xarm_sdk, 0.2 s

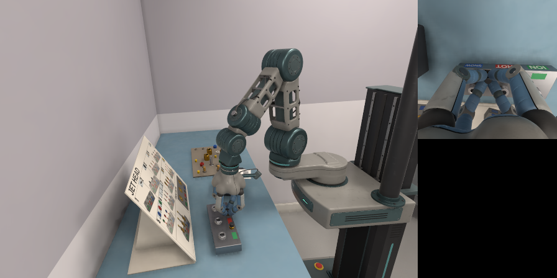R 455 102 52, 7 -7 -100, 65 76 -1, 8, tips 0 -13 157, 15 0 157, 0 14 157, -12 0 157. Base. Camera 521 764 568, -2 -94 -35, -100 5 -6
arm.set_servo_cartesian([455.5, 102.1, 52.1, -179.4, 5.6, 139.7])
arm.set_gripper_position(44)
arm.move_thumb(0.0, -13.1, 156.8)
arm.move_index(15.0, 0.0, 156.7)
arm.move_middle(0.0, 14.2, 156.6)
arm.move_ring(-12.3, 0.0, 157.3)
base.move(0.0, 0.0, 0.0)

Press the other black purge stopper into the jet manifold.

arm.set_servo_cartesian([455.5, 102.2, 49.0, -179.4, 5.6, 139.7])
arm.set_gripper_position(0)
arm.move_thumb(0.0, -4.5, 152.4)
arm.move_index(0.6, 0.5, 149.1)
arm.move_middle(2.0, -0.8, 148.6)
arm.move_ring(1.8, 1.0, 150.1)
base.move(0.1, 0.0, 0.0)
